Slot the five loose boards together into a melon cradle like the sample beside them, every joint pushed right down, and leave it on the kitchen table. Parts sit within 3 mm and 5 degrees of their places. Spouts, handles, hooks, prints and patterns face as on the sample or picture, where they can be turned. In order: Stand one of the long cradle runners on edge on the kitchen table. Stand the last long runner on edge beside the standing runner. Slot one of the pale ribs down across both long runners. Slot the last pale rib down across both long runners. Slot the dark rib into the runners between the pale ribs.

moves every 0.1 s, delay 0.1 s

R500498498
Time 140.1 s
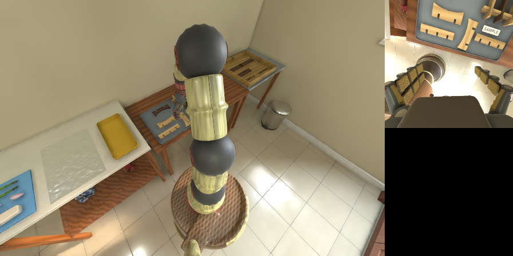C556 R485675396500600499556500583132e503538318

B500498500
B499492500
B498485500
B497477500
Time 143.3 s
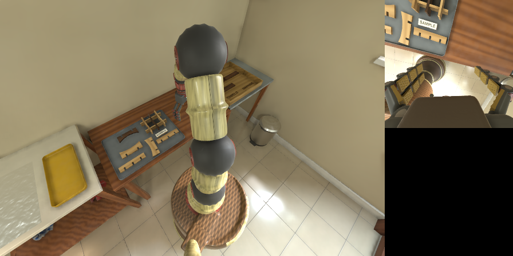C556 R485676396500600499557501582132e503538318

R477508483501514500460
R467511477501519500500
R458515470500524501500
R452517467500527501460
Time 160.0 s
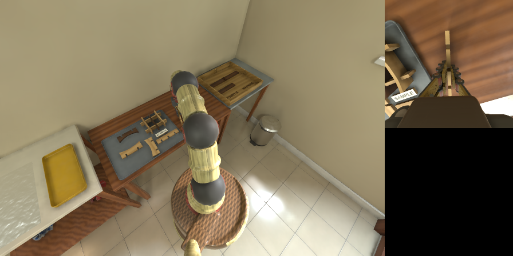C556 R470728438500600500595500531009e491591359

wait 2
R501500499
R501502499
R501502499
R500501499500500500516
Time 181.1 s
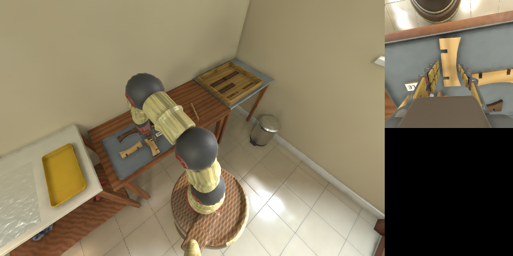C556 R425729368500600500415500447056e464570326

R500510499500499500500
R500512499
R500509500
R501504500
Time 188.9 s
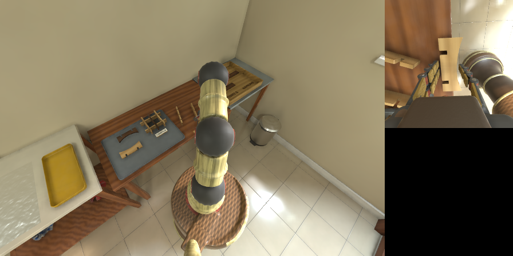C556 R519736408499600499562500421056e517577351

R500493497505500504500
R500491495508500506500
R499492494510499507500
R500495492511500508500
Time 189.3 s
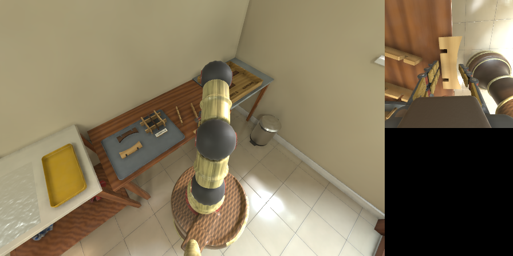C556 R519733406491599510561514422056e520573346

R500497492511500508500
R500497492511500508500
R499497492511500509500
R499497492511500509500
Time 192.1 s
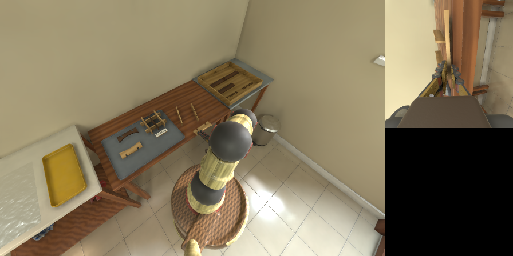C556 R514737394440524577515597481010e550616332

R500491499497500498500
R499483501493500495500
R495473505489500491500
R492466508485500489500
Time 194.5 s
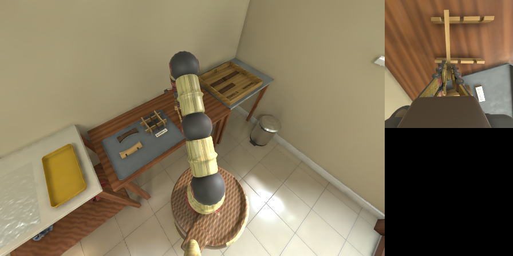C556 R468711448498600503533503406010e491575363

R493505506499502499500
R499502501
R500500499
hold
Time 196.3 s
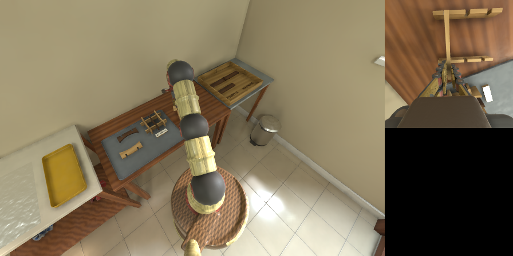C556 R465717452501600497530497405010e487587370

R501507498
R501508497
R501508497
R501508497
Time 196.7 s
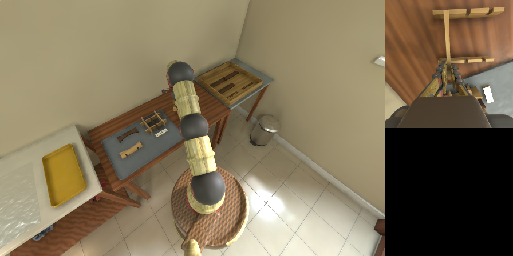C556 R465719453501600497530497405010e487588371

R501508497
hold
hold
hold
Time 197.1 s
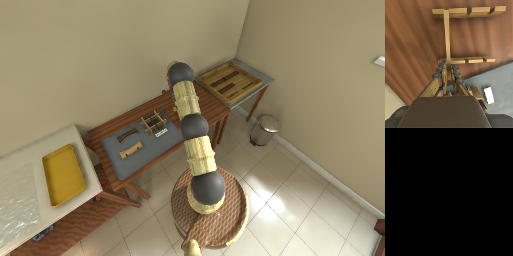C556 R465720453501600497530497405010e486589371

R501506496501500500500
R501508496
R501510496502500501500
R500511496
R501511496501500500500
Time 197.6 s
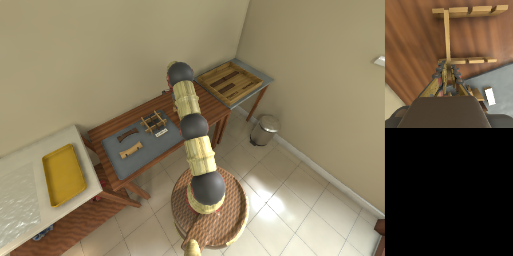C556 R465721453501600499530499405010e487588371

R501512496
R501512496
R501512495
R501513495
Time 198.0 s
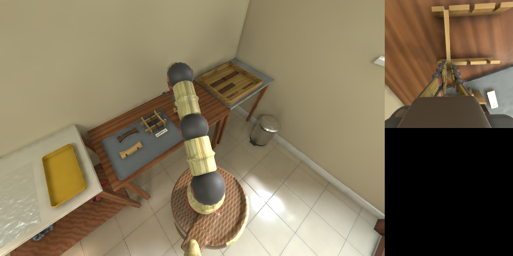C556 R465724453501600501530501405010e486590371

R501514495
R501513495
R501511495
R501510495
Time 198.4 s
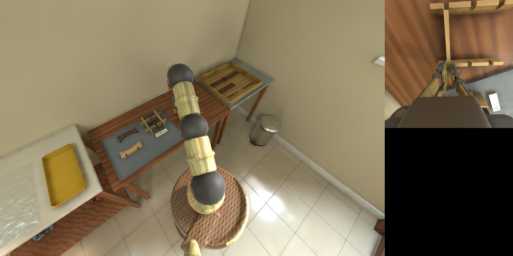C556 R465727452501600501530501405010e486591372

hold
hold
R501505497
R500501498499500500514
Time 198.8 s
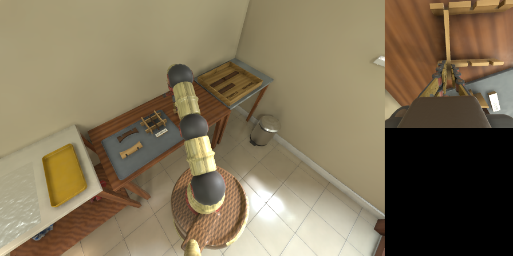C556 R465727453501600501530501405010e486591373

R500500498
hold
hold
hold
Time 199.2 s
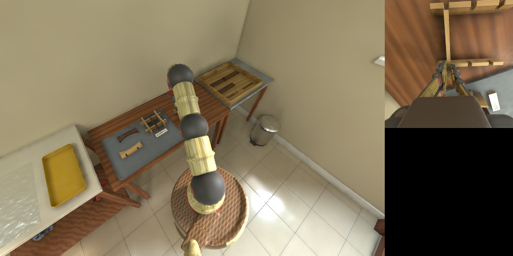C556 R465727452501600500530500405010e486591372

hold
hold
hold
R501498498
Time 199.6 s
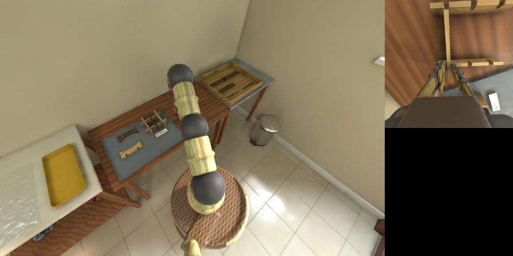C556 R465727452501600500530500405023e486591371

R501492498
R500484498500499500500
R497474495500496500500
R494468491500492500531
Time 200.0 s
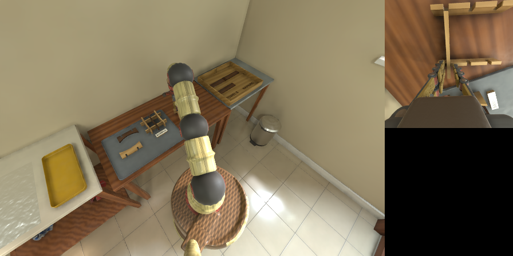C556 R465724451501600500531500405024e487589370

R489471484500486500500
R483478477500479500500
R477487471500472500500
R474494468500468500500
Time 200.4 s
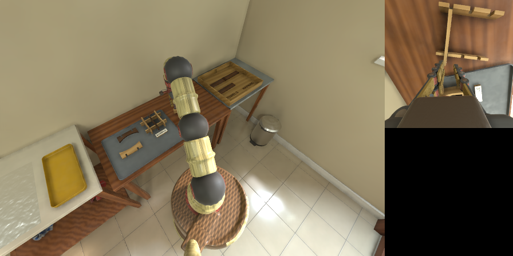C556 R459712444500600501555500416032e483577362

R473499465499466500500
R473499465499466500500
R473498466500466500500
R473498466500466500500
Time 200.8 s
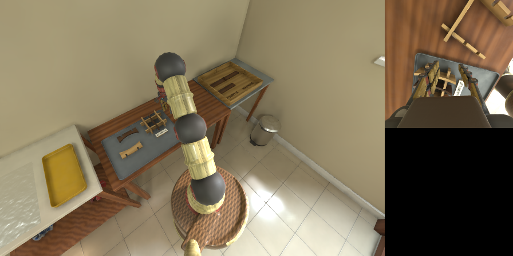C556 R447712430500600500589500454055e477571356

R474497466499466500500
R474498466499466500500
R474499467500466500500
R474499467500466500500
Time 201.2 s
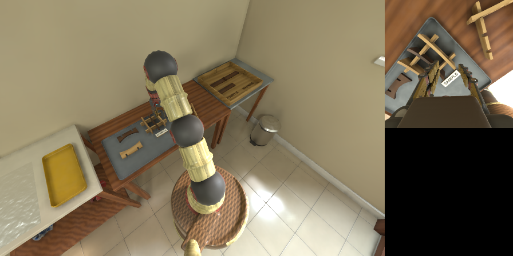C556 R435712416500600500600500505055e470567349

R473498467500466500500
R474498466499466500500
R474498467499466501500
R475498467500466501500
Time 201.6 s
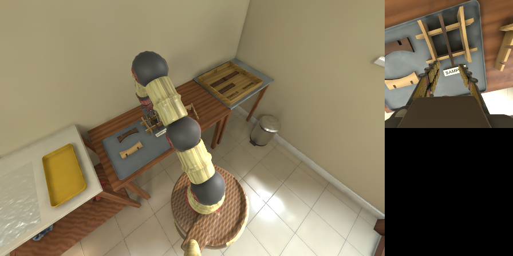C556 R424712402500600500584500554055e464564342

R475498467500466500500
R474498467500466500500
R474499467500466500500
R474498468500466500500
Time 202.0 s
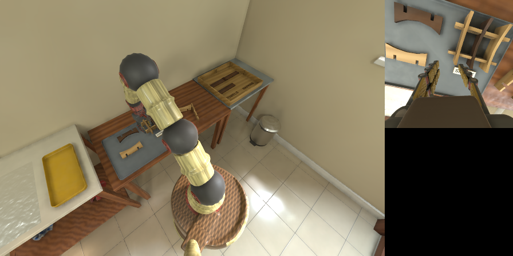C556 R412712388500600500545500589055e457562335

R474498468500466500500
R475498468500467500500
R476498468499467500500
R476499468499466500500
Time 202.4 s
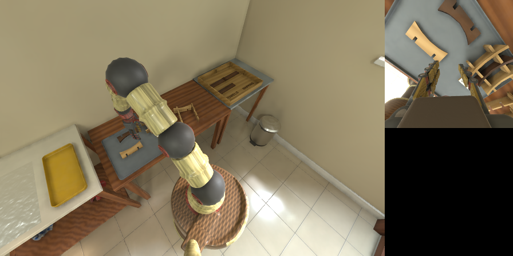C556 R401712374500600501495499600055e451561327

R476501469500467501500
R477504471500470501500
R483513477499476500500
R488522484499482500500
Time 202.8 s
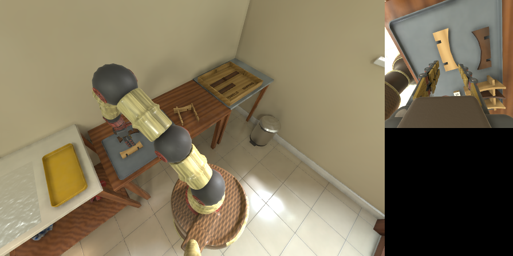C556 R391713363500600501454499589055e447562322

R493529492500490501500
R498529497500496501500
R501523499
R501514500
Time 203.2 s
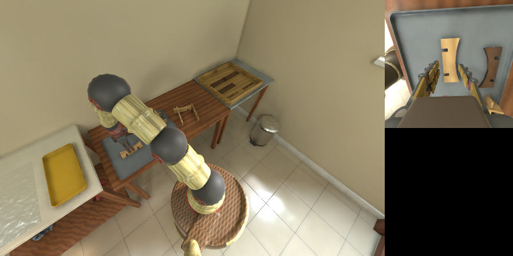C556 R388726358501600500438500579055e439571324

R501505501
R502501500
hold
hold
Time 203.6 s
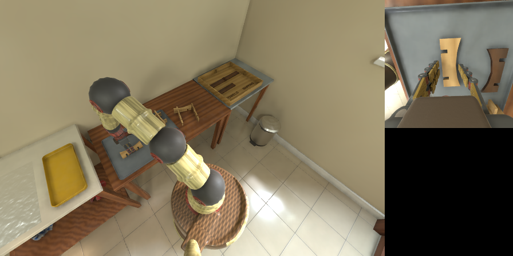C556 R387729358500600500439500579055e438573324

hold
hold
R502498501
R502498502
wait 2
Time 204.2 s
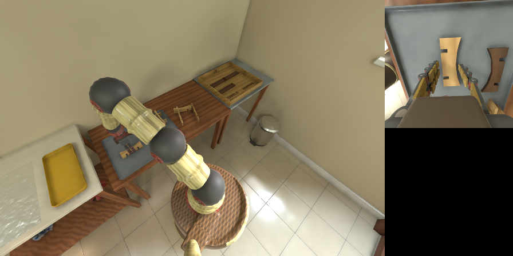C556 R388729359500600500439500579055e438573324

hold
R501502499
R501506499
R501509500
R500510500
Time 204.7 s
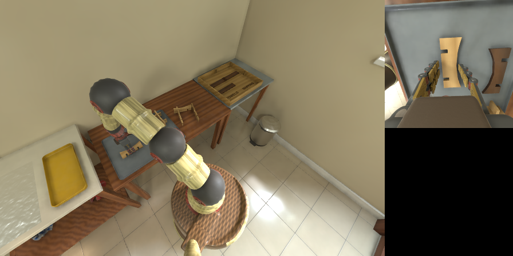C556 R388732358500600500439500579055e437575325

R501508500
R501505500
hold
hold
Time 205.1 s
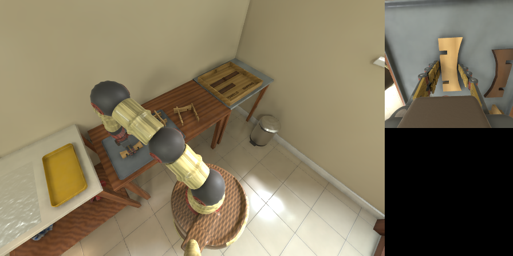C556 R388735358500600500439500579055e436577326

R502498500500500500480
hold
hold
hold
hold
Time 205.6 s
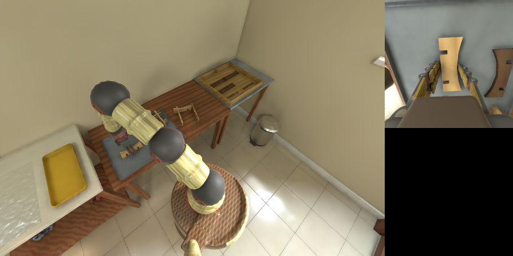C556 R388735358500600500439500579048e436577326

hold
hold
hold
hold
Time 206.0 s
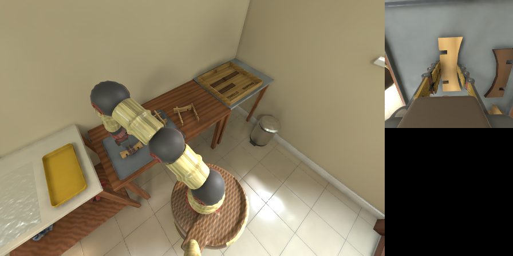C556 R388735358500600500439500579044e436577326

hold
R501491500
R501482500
R501469500
R504460501500501500500
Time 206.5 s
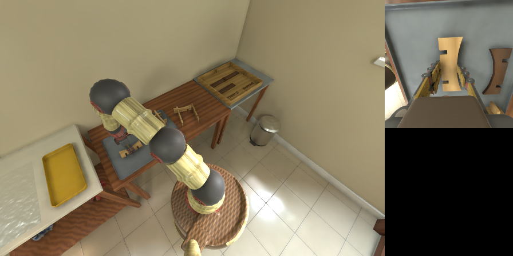C556 R388730358500600500439500579044e438574325

R511458504500506500500
R520463507500512500500
R532474511499519500500
R541486516499526500500
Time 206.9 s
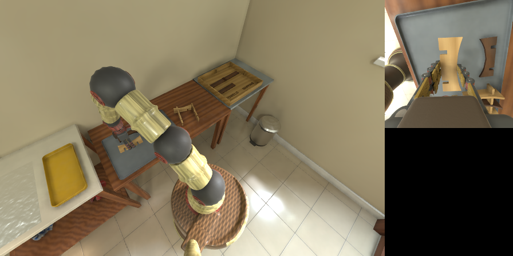C556 R396713362499600500454499589044e449560322

R548495518499530500500
R551499519500532499500
R551500519500533499500
R551500519500533499500
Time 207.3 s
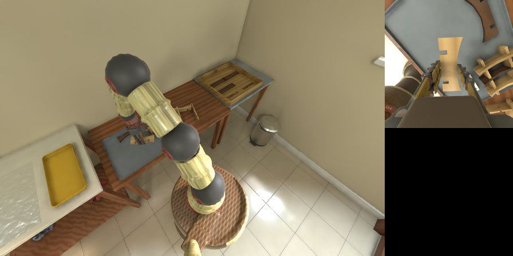C556 R414712368499600500494500600044e457557325

R551500518500532499500
R549499518501532500500
R549499518500533499500
R549500518500533499500
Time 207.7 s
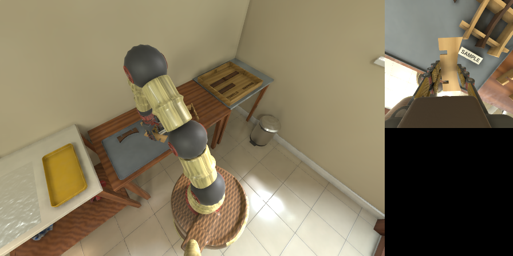C556 R435713376499600500542500591044e468554331

R548500518500533499500
R548499517500533499500
R548499517500533499500
R547499517501532499500
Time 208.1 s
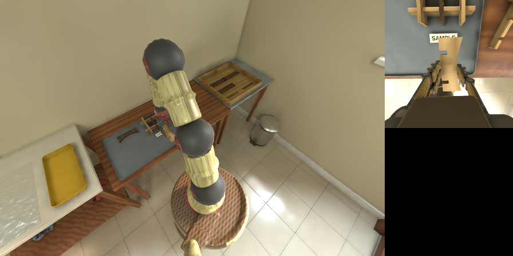C556 R459713385499600499585501553044e482553337

R547499517501532499500
R547500517500533500500
R547500517500533500500
R548499517500533499500
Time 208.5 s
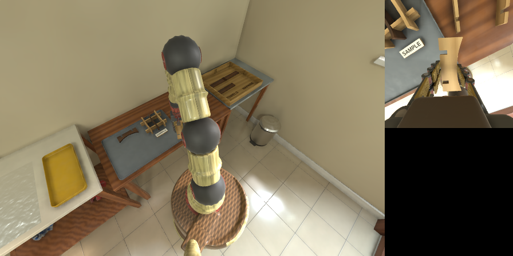C556 R479714393499600499600501506044e494553342

R548499517500532499500
R548499518501532499500
R548499518501533499500
R547499517500533499500
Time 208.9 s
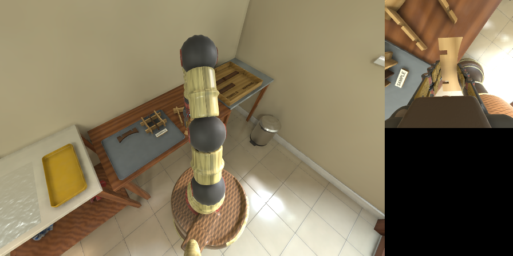C556 R500714400499600500590501457044e506555346

R544503516500530499500
R540508515500526499500
R530517511500520499500
R520526507501514499500
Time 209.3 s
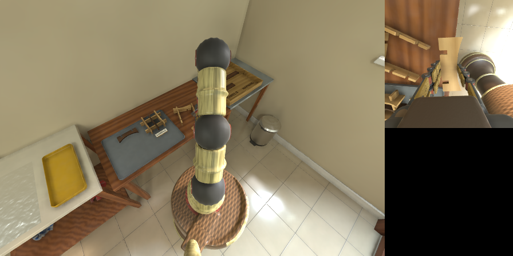C556 R517719406499600499567500425044e515560351

R509531504501507499500
R502531501
R500524500
R500515499
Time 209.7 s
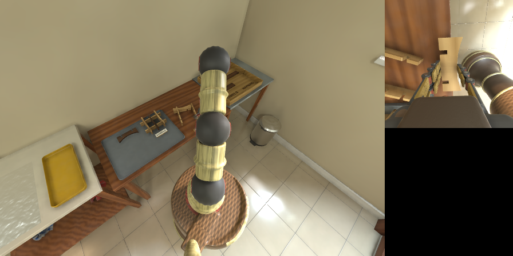C556 R519731407500600499561499421044e517567357

R500505499
hold
hold
hold
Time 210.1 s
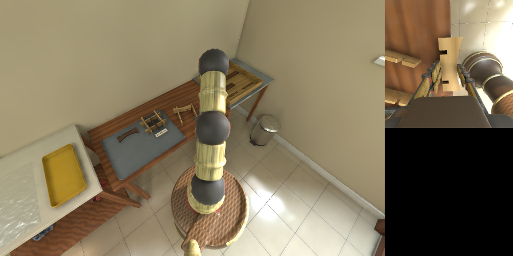C556 R519734407500600500562500421044e517570360

hold
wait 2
R499498498
hold
hold
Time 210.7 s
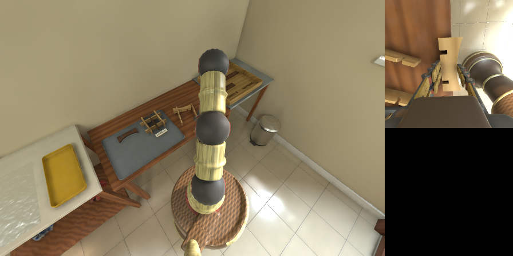C556 R519734407500600500562500421044e517570360

hold
R500500499
R500502499
R500503499
R500503499500500499512
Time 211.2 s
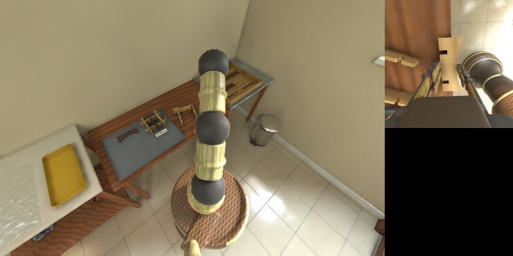C556 R519735407500600500562500421044e517571360

R500501499
hold
hold
hold
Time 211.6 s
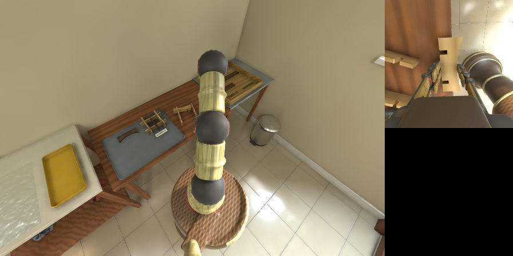C556 R519736407501600499562499421044e516572361

hold
hold
hold
hold
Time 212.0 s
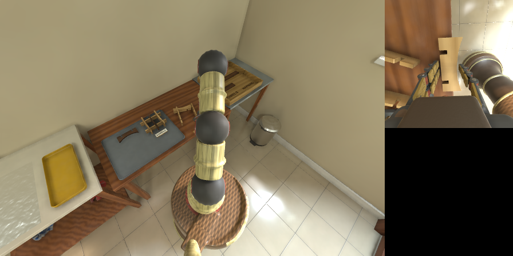C556 R519736407501600500562499421056e516572361

hold
R500496498502500502500
R500493497505500504500
R501491495507500507500
R501492495509500508500
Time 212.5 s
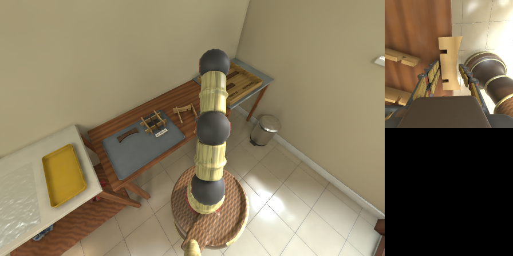C556 R519735407497600504562505422056e518570359

R500494494510500508500
R500496493510500508500
R500497493510500508500
R499497492511500508500
